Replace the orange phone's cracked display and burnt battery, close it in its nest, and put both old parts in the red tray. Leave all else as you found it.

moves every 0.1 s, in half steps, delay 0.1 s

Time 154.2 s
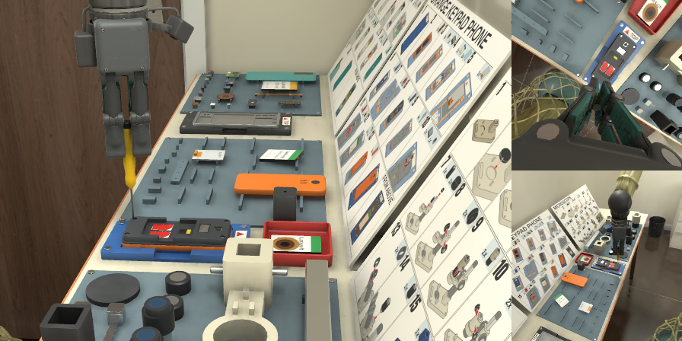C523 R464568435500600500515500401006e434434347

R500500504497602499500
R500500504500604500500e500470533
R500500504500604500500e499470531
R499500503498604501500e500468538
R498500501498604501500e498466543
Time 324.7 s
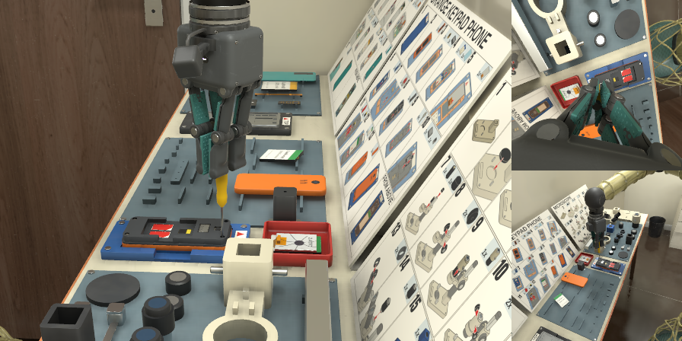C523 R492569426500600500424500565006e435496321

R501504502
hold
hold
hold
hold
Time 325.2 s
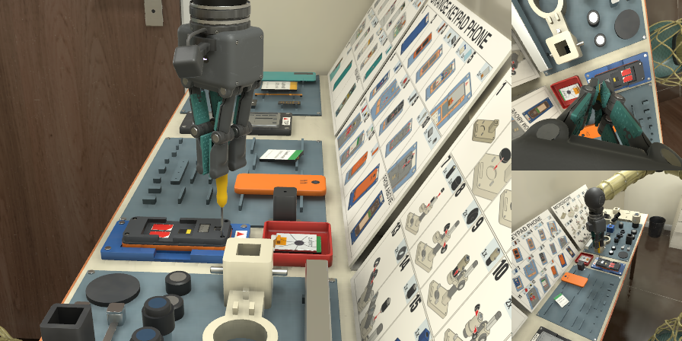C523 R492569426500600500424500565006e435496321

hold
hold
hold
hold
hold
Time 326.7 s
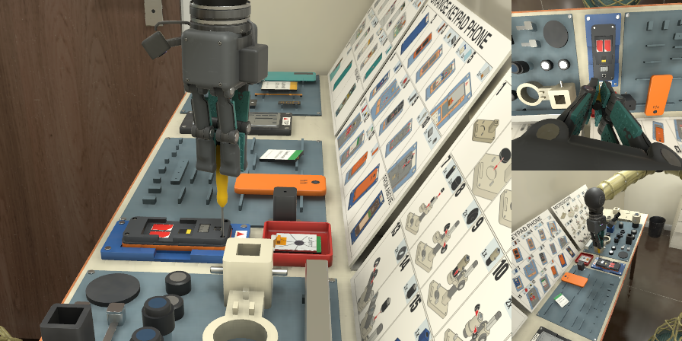C523 R492569426500600500548500588006e435496321

R500506500498602501500e500504500
R501506502498600501500e503504501
R499506503498600501500e499504498
R500506500498602501500e500502500
R500506500500602500500e497506497
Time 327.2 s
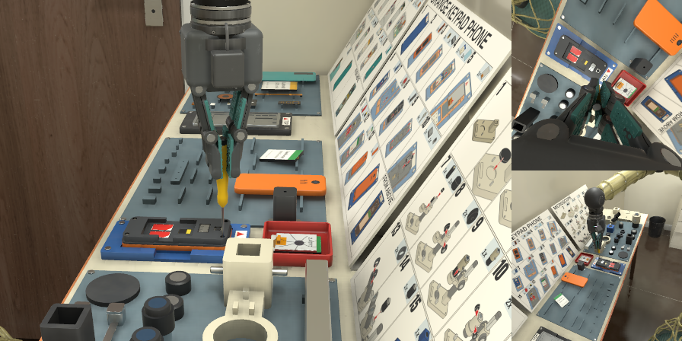C523 R492569426500600500599500512006e435496321

R500506500500600500500e500504500
R498506501498600501500
R499506503498602501500e501502502
R499506503498602501500
R498506501500600500500e499506498
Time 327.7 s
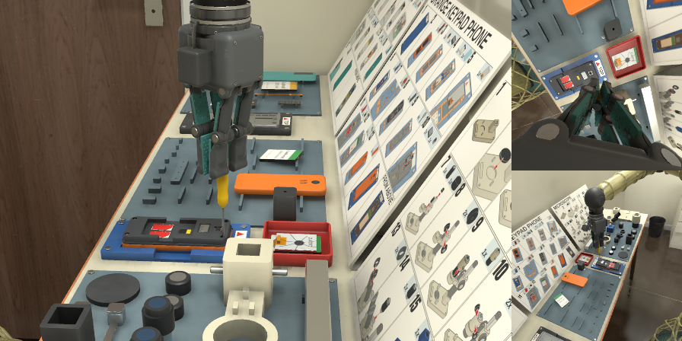C523 R492569426500600499567499425006e435496321

R500506500500600500500e499506498
R500506500501602502500e500506500
R498506501500602500500
R498506501500600500500e498502501
R499506503498600501500e499506498
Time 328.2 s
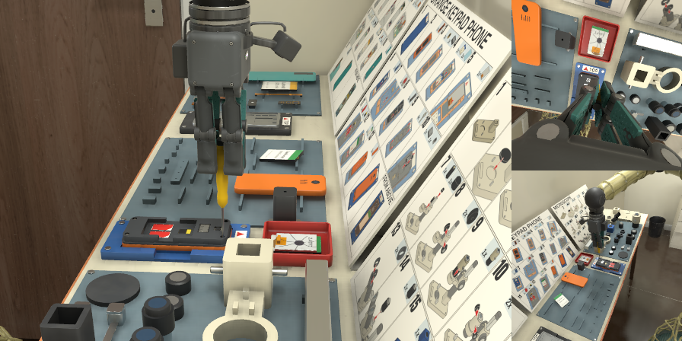C523 R492569426501600500478500403006e435496321

R501506502498602501500e499506498
R501506502500602500500e499502498
R498506501500600500500e500506500
R500506500500600500500
R501506502500600500500e500504500
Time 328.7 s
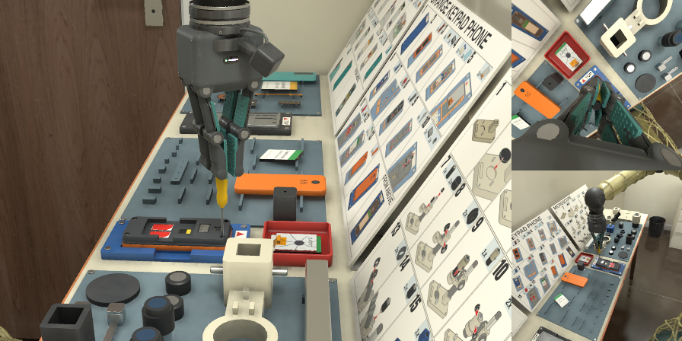C523 R492569426500600500407500462006e435497321

R499506503498590501500
R499506503500554500500
hold
hold
hold
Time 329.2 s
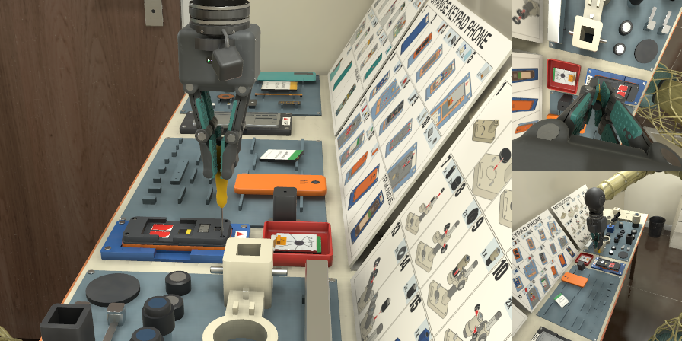C523 R492569426500600499401500514006e435496321

R501504502
R501498502
R500494500502494499500e497508499
R500492500502458499500e497506497
R498496501500420500500
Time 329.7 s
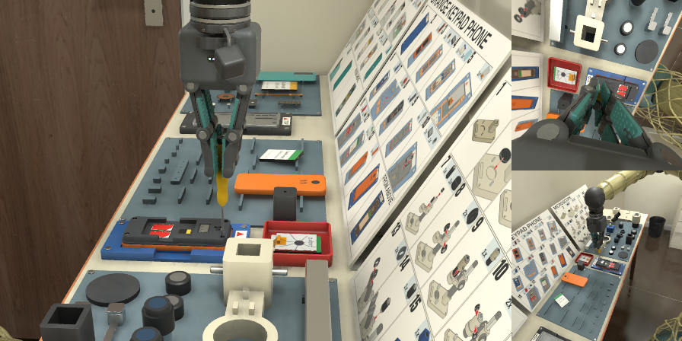C523 R492569426500600500400500508006e435496321

R501498502500404500500e503498503
R501500502500400500500
R500500500503400501500e497502499
R500498500503400501500
R500498500502400499500e500506500
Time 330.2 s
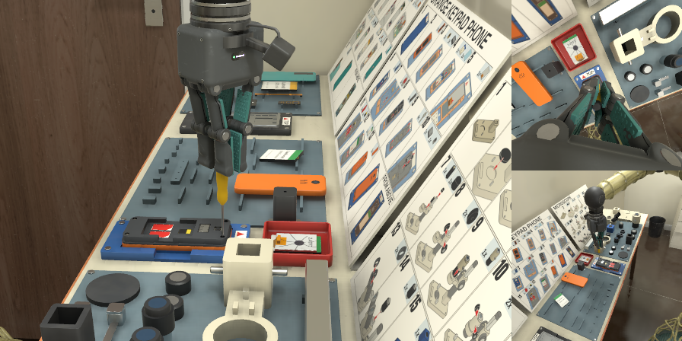C523 R492569426500600500434500425006e435496321

R501496502502400499500
R499502503500400500500e503502501
R499502503502400499500
R500500500502400499500e497502497
R500498500502400499500
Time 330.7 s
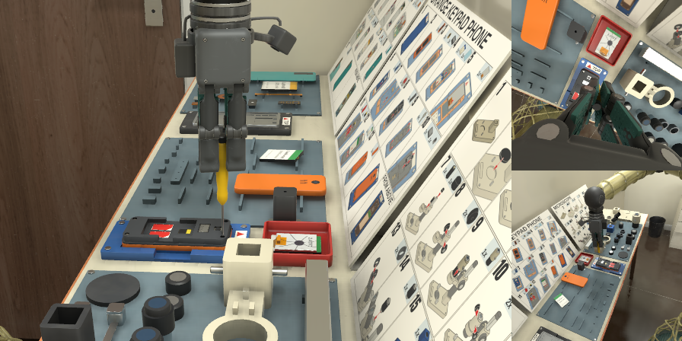C523 R492569426500600500523500403006e435496321

R500498500500400500500e499500498
R501498502500400500500e503504501
R499502503500400500500
R499502503502400499500e500500500
R500498500503400501500
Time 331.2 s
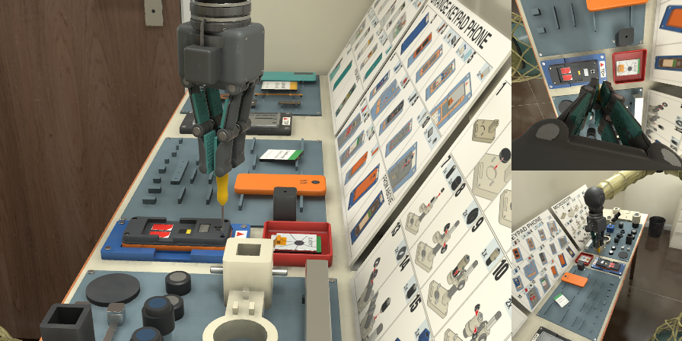C523 R492569426500600500593500463006e435496321

R500498500503400501500e500504500
R501498502502400499500
R498502501502402499500e501504502
R498500501502402499500
R498498501502400499500e501502502
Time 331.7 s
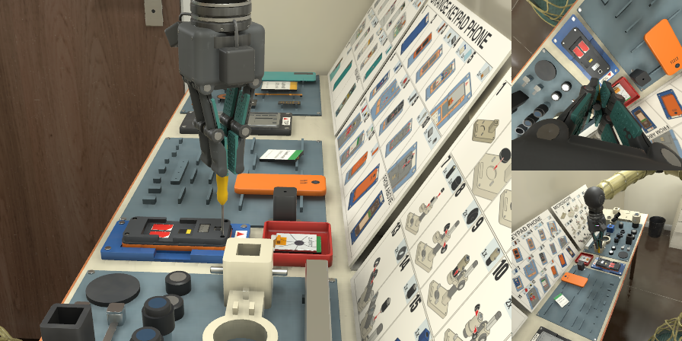C523 R492569426500600500584500554006e435497321

R501498502502400499500
R501500502502400499500e501502502
R500498500502400499500
R497498499502400499500e497502499
R498498501500400500500e499502498
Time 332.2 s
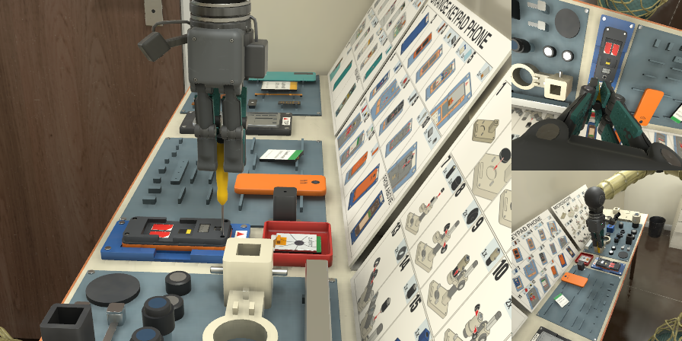C523 R492568426500600500504500600006e435496321

R498502501500400500500e503504503
R501500502503400501500e500500500
R501502502503410501500
R500502500500446500500e499502498
R500500500
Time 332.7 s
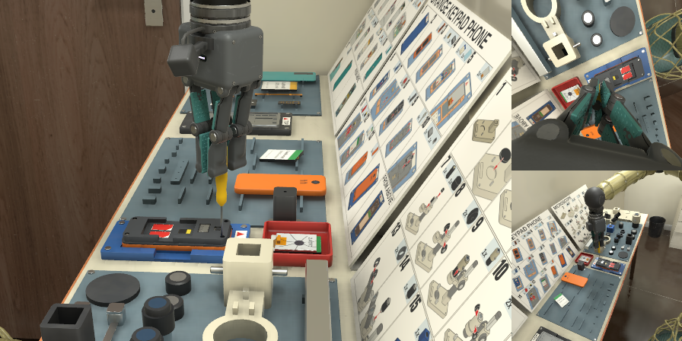C523 R492569426500600500426500567006e435497321

R498508501
R501508502
hold
hold
R500504500499542498500e496504495
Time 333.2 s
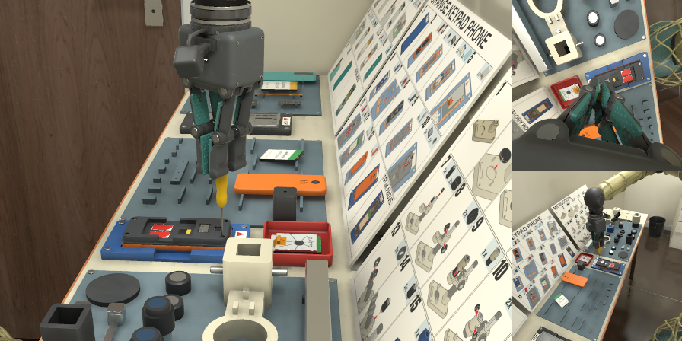C523 R492569426499600500424500565006e435497321

R500504500499584498500e499506498
R501504502499600498500
R501506502498602501500e499500498
R498504501498602501500e501510502
R498504501500600500500
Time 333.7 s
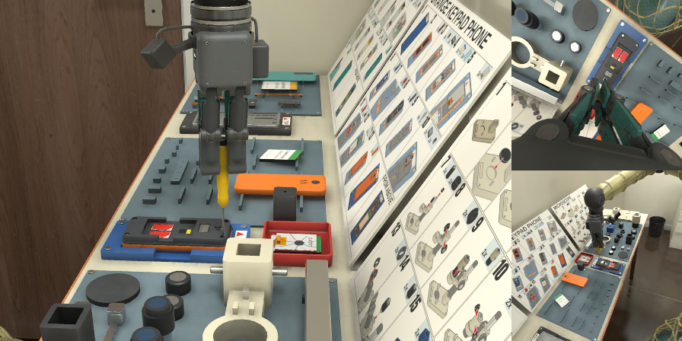C523 R492569426500600499492501600006e435497321

R498506501500600500500e500502500
R499506503498600501500
R499506503498602501500e499502498
R501506502501602502500e500508500
R500506500500600500500e497508497
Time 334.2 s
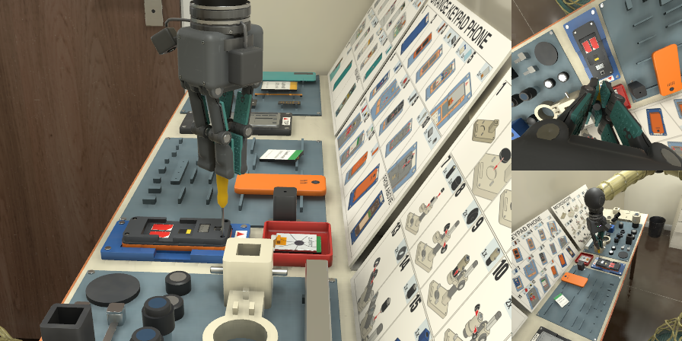C523 R492569426500600499577500564006e435497321

R500506500500600500500
R498506501498600501500e500506500
R499506503498602501500
R498506501500602500500e497506497
R498506501500600500500
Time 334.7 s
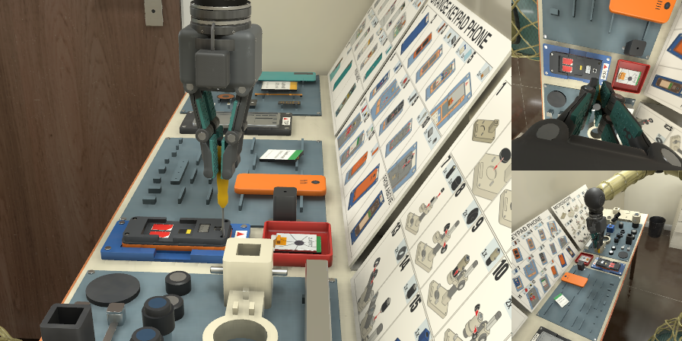C523 R492569426500600499596500473006e435497321

R500506500500600500500e500508500
R501506502500600500500
R499506503500600500500e500504500
R499506503500600500500e500510500
R500506500500600500500
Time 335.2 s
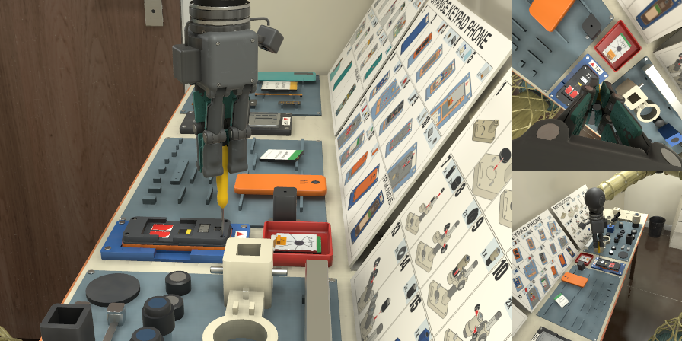C523 R492569426501600499534499406006e435497321

R500506500501602502500e497504499
R498506501500602500500e497508497
R499504503500600500500e497508497
R501506502500600500500
R499506503498600501500e502504499
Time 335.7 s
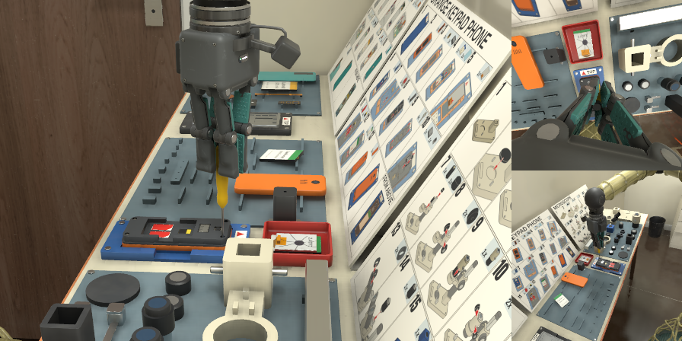C523 R492570426500600500443500418006e435498321

R499506503498600501500
R500506500500600500500e497504499
R498506501500600500500e496510495
R498506501500590500500
R501506502500554500500e499502498
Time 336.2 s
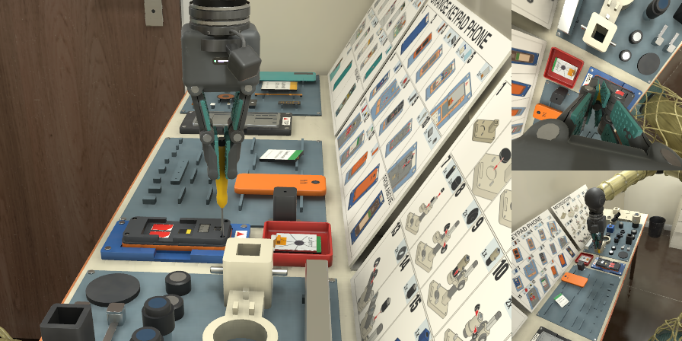C523 R492570426500600500400500499006e435498321

hold
R501506502500502500500
hold
R498504501
R498498501
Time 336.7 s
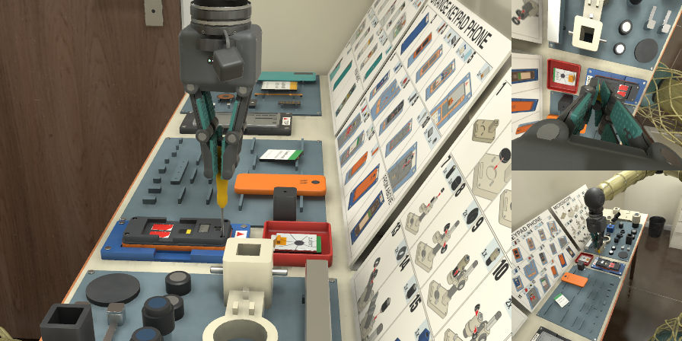C523 R492570426500600500401500514006e435498321

R500494500500490500500
R501492502501452502500e499498498
R501494502503416501500e500502500
R500498500502402499500
R500500500502400499500e500500500
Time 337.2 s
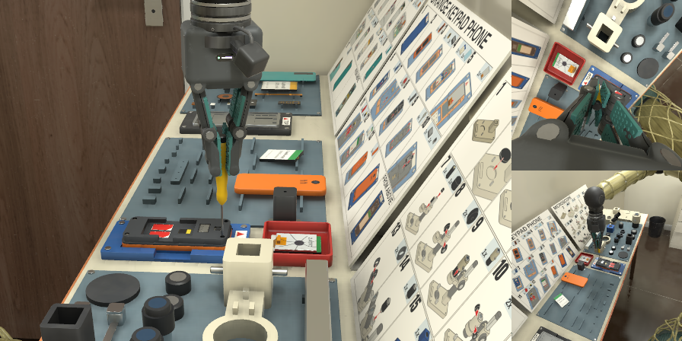C523 R492568426500600500404500471006e435498321

R499500503502400499500
R501500502502400499500e500500500
R500500500500400500500e499502498
R500498500500400500500
R501498502502400499500e500502500
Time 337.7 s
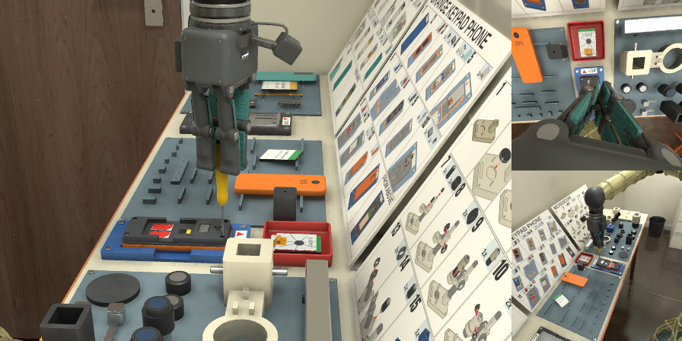C523 R492569426500600500468500405006e434498321

R501498502502400499500
R498502501500400500500e499500498
R498500501500400500500e499502498
R501500502503400501500
R501498502503400501500e499498498
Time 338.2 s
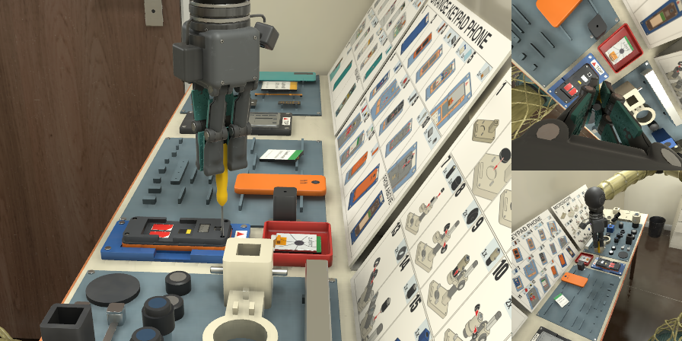C523 R492569426500600500559500419006e435498321

R499498503502400499500e499502498
R498500501502400499500e500504500
R500500500502400499500
R500500500502400499500e501502502
R501498502502400499500
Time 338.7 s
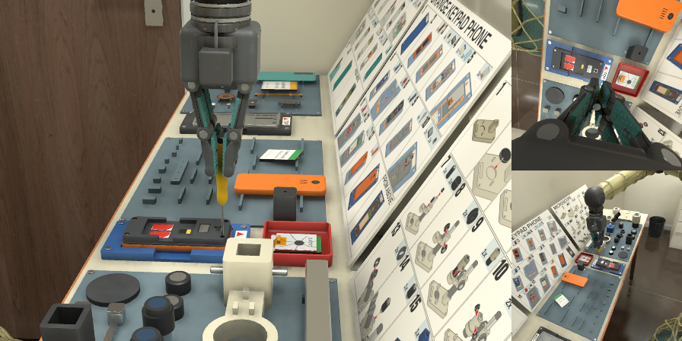C523 R492569426500600500600500502006e435497321

R501500502502400499500e500500500
R498500501502400499500e501502502
R498500501500400500500e499502498
R500498500502400499500e501500502
R501498502502400499500e499504498
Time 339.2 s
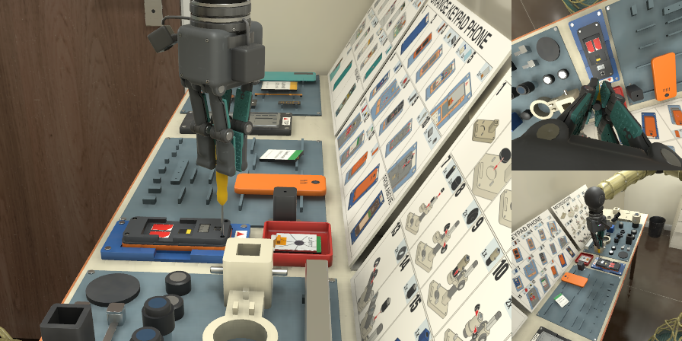C523 R492569426500600500556500583006e435497321

R501498502502400499500
R498502501500400500500e499498498
R498500501502400499500e501504502
R500498500503400501500e500504500
R500500500502400499500
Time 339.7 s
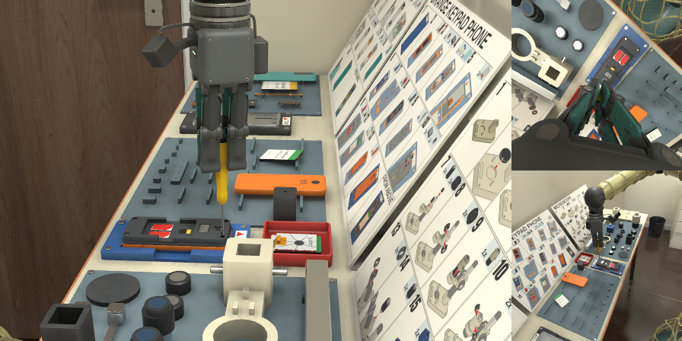C523 R492568426500600500465500594006e435498321

R498504501500412500500e500502500
R498498501500452500500
R498502501500486500500
R501506502
R501508502
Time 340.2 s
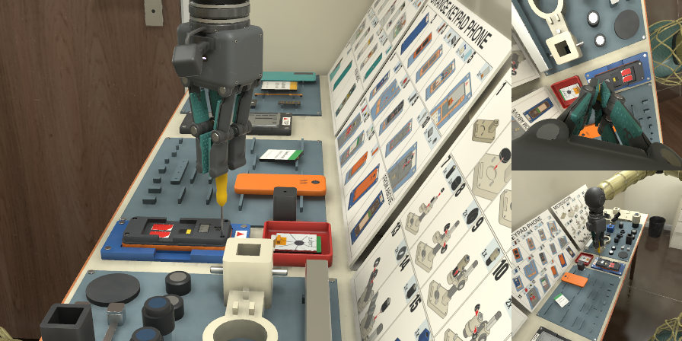C523 R492569426500600500424500565006e435498321

hold
hold
R500504500500542500500e500506500
R501506502500586500500
R501506502500600500500e501504502
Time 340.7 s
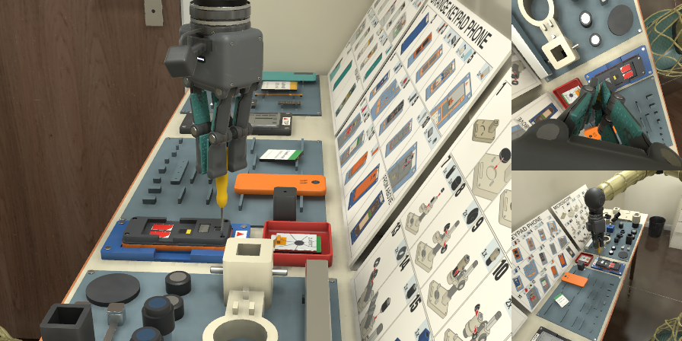C523 R492570426500600500440500580006e435498321

R500500500500470500500e501504502
hold
hold
R498500501
hold
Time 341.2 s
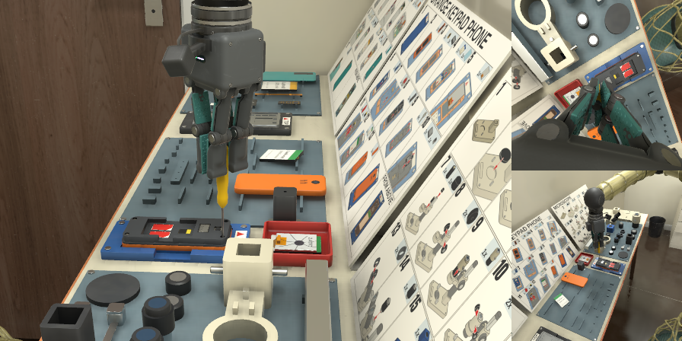C523 R492570426500600500437500577006e435498321

R499500503500516500500
R499502503500556500500e500502500
R498504501499588498500e497506497
R498506501497600499500
R500500500500496500500e500500500
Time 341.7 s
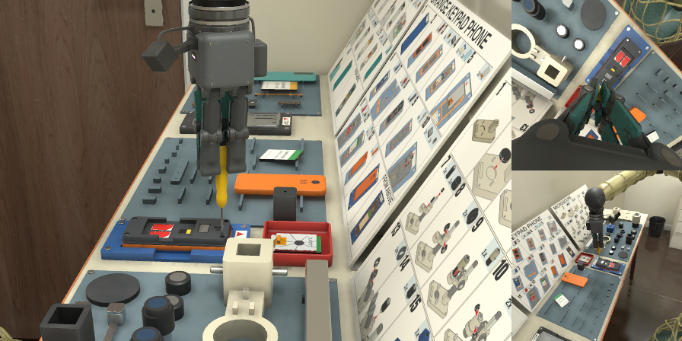C523 R492570426501600500479500598006e435498321

hold
hold
hold
hold
hold
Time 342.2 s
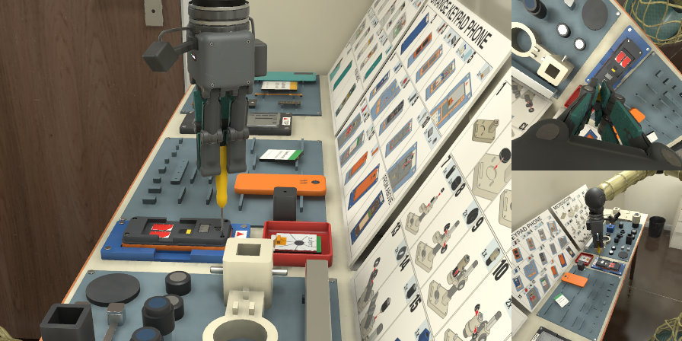C523 R492570426500600500468500595006e435498321

hold
R501502502500544500500
R501504502498588501500e503502503
R501504502498602501500
R501504502500602500500e497506499
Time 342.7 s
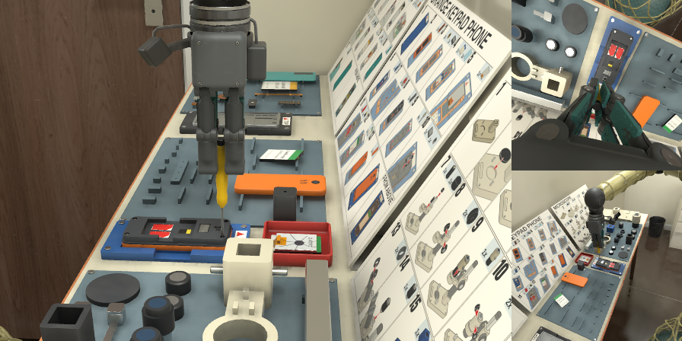C523 R492570426500600499510500600006e435498321

R500504500500604500500
R500504500500604500500e497506497
R501504502498604501500e502506499
R501504502498604501500
R500500500500482500500e498500501
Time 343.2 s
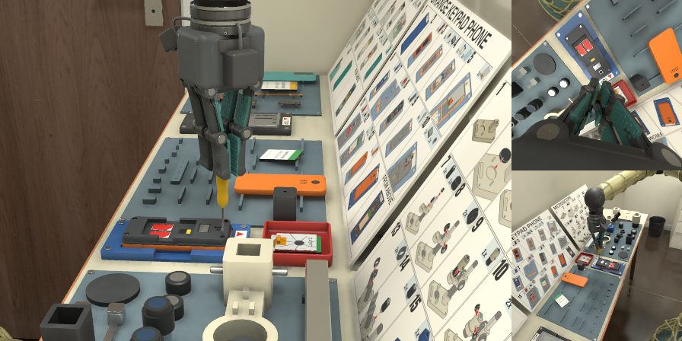C523 R492569426500600500588500547006e435498321

hold
hold
hold
hold
R499502503500542500500
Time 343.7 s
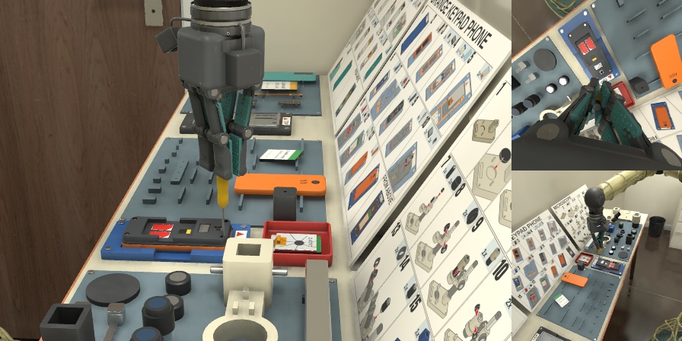C523 R492570426500600500578500562006e434498321

R499504503500584500500e500502500
R499506503498598501500
R499506503498598501500e503504503
R501506502498600501500
R500506500500600500500e497506499
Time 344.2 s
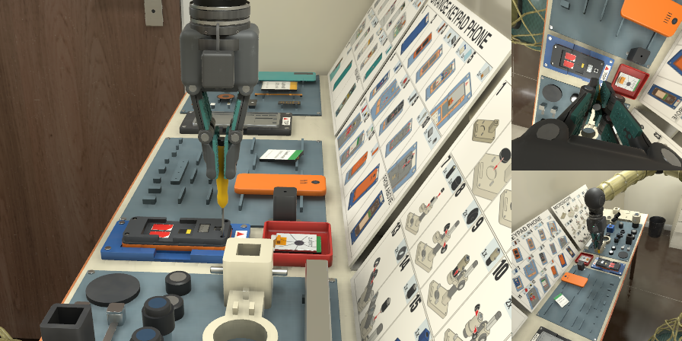C523 R492570426501600499599499489006e435498321

R500506500500600500500
R500506500500600500500e499508498
R500506500498600501500
R498506501498600501500e499504498
R498506501498578501500
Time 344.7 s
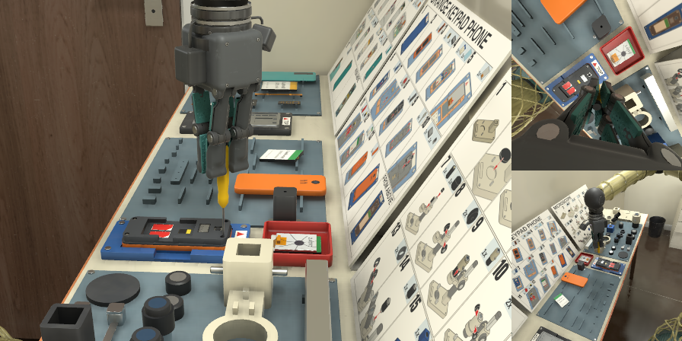C523 R492570426500600500549500413006e435498321

R500506500500538500500
hold
hold
R501498502
R500492500
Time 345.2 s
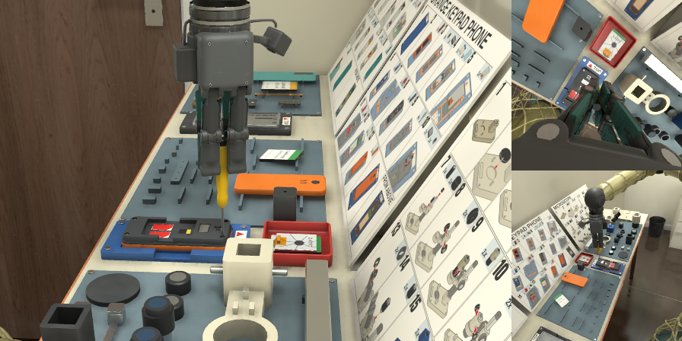C523 R492570426500600500525500403006e435498321

R498488501
R495490503500492500500
R493494503500456500500e500506500
R492496502501416502500e496504495
R487498500503400501500e493498494
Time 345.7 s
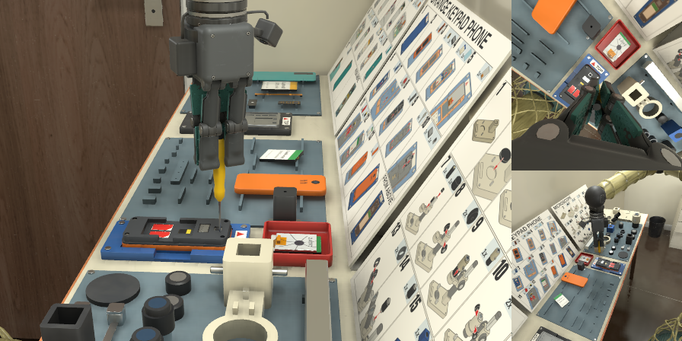C523 R491568426500600500547500412006e434497321

R480496500502396499500e493502494
R477494502502396499500e493500494
R470498503500396500500e489498490
R468498502500394500500e489500490
R463496502503394501500e486500489
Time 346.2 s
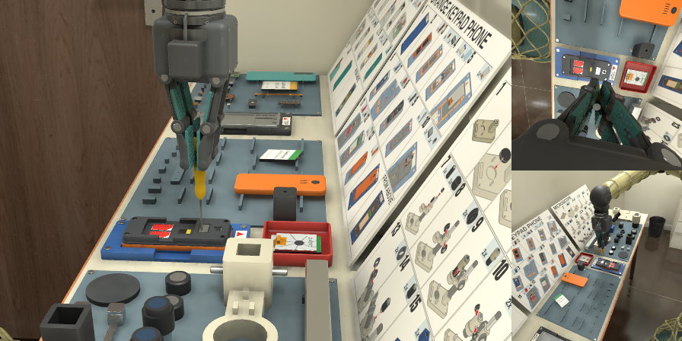C523 R485567426501600500600499491006e432497319

R460498503503392501500e485498487
R457502502500390500500e485502487
R459498501500390500500e488502488
R459500501503392501500e487504491
R461500502503392501500e486500489
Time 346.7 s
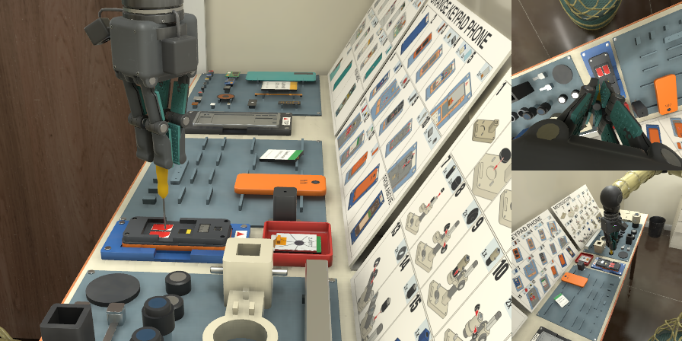C523 R474566427501600500558500581006e429498316

R463504502501394502500e490504492
R468500502501396502500e493500494
R472502502503396501500e490498493
R475504503502396499500e493500494
R480504500502396499500e492504497
